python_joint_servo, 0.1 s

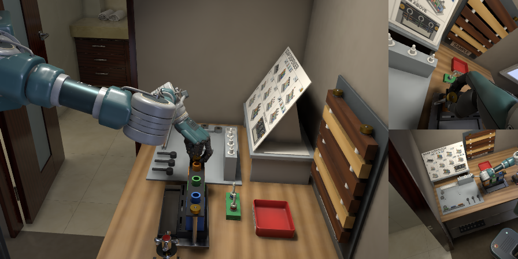R joints 72 34 -95 96 40 -93 118, 566 -135 137, 0 0 -100, 65 -76 -1, 19, tips 14 30 124, 24 63 124, 6 66 125, -10 40 58, -22 40 52. Torso joints 857. Base. Camera 124 -987 750, 40 79 -47, 90 -44 2
arm.servo_j([1.252, 0.588, -1.664, 1.681, 0.694, -1.631, 2.056])
arm.gripper.move(0.019)
arm.move_thumb(0.014, 0.030, 0.124)
arm.move_index(0.024, 0.063, 0.124)
arm.move_middle(0.006, 0.066, 0.125)
arm.move_ring(-0.010, 0.040, 0.058)
arm.move_little(-0.022, 0.040, 0.052)
torso.move(0.857)
base.move(0.000, 0.000, 0.000)

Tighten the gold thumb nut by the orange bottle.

arm.servo_j([1.201, 0.473, -1.562, 1.513, 0.779, -1.851, 2.315])
arm.gripper.move(0.018)
arm.move_thumb(0.015, 0.030, 0.124)
arm.move_index(0.024, 0.064, 0.124)
arm.move_ring(-0.010, 0.040, 0.060)
arm.move_little(-0.021, 0.041, 0.053)
